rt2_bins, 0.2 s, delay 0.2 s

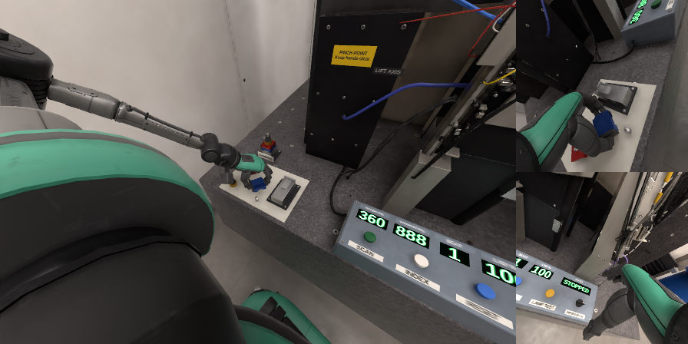R 455 -360 991, 0 0 -100, 100 0 0, 96, tips 15 -12 123, 21 106 124, 4 106 125, -13 107 122, -28 104 102. L 363 371 780, 1 2 -100, -89 45 0, 44, tips 15 -17 124, 24 -76 125, 6 -76 125, -10 -43 56, -22 -41 51. Base. Head 45 41. Camera 131 60 1257, 42 54 -73, 70 -71 -12

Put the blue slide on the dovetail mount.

0 128 128 128 128 128 128 0 128 128 128 128 128 128 128 128 128 128 128 128 128 128 128 130 120 130 127 129 104 177 127 130 129 128 128 128 128 128 128 128 128 128 128 128 128 128 128 128 128 128
